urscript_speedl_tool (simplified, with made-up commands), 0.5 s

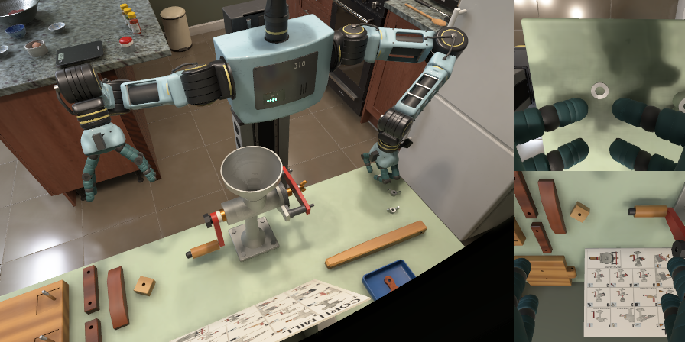R -329 540 444, 18 87 -46, 93 0 37, 112, tips 19 -66 131, 19 66 131, -19 66 131, -19 -66 131. L 348 816 670, 0 100 0, 37 0 -93, 16, tips 19 17 110, 19 -16 109, -19 -16 109, -19 16 109. Base. Camera 832, -4 76 65, 100 5 0

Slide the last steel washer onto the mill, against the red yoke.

right: speedl(in_tool([0.000, 0.000, 0.000, 0.00, 0.00, 0.00]), a=5)
right: rq_move(0)
right: set_thumb([0.000, 0.000, 0.000])
right: set_index([0.000, 0.000, 0.000])
right: set_middle([0.000, 0.000, 0.000])
right: set_ring([0.000, 0.000, 0.000])
left: speedl(in_tool([-0.001, 0.000, 0.029, 0.00, 0.00, 0.00]), a=5)
left: rq_move(218)
left: set_thumb([0.000, 0.000, 0.000])
left: set_index([0.000, 0.000, 0.000])
left: set_middle([0.000, 0.000, 0.000])
left: set_ring([0.000, 0.000, 0.000])
set_base([0.000, 0.000, 0.000])
